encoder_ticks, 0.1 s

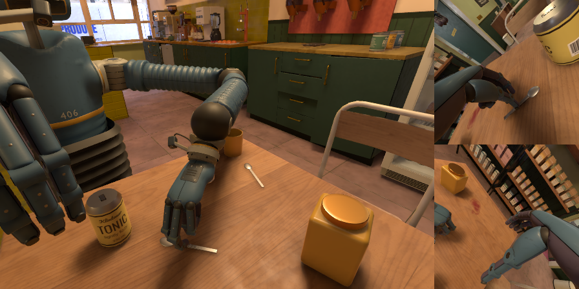R joints 98 41 -58 101 -118 99 -130, 810 -208 1090, 0 0 -100, 100 0 0, 116, tips 15 -27 139, 23 111 142, 6 111 142, -11 111 137. L joints 96 33 -84 95 94 -46 -10, 810 -41 855, 7 -17 -98, -34 92 -18, 18, tips 15 -25 144, 24 -58 142, 6 -58 142, -9 -32 70. Torso joints 220. Camera 1069 -223 1225, -58 66 -48, 76 65 -4
3168,2511,1392,3197,709,3178,565,116,15,-27,139,23,111,142,6,111,142,-11,111,137,3142,2421,1087,3133,3116,1520,1932,18,15,-25,144,24,-58,142,6,-58,142,-9,-32,70,220

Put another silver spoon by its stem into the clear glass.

3168,2510,1392,3197,709,3177,565,116,15,-27,139,23,111,142,6,111,142,-11,111,137,3142,2421,1087,3133,3115,1521,1932,18,15,-24,144,24,-58,142,6,-58,142,-9,-32,71,220
